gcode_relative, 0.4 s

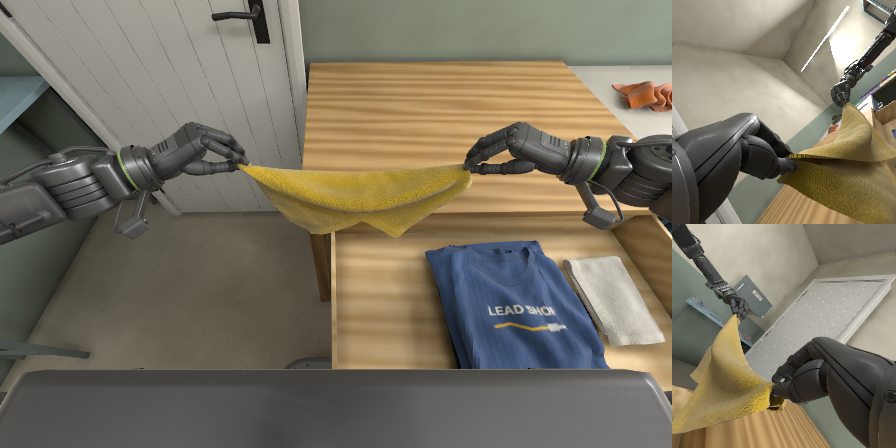R 431 -224 331, 31 59 -74, 35 65 67, 0, tips 12 33 105, 19 44 106, 3 43 107, -11 38 102, -23 40 92. L 430 153 340, 38 -67 -64, -31 56 -77, 0, tips 12 -33 105, 17 -43 106, 4 -41 106, -11 -38 102, -23 -40 92. Base. Head 0 57. Camera 122 0 636, 54 0 -84, 0 -100 0

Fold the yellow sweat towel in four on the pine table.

T1 G91 G1 X-0.6 Y-0.2 Z0.1
T2 G91 G1 X-0.4 Y-0.3 Z0.5
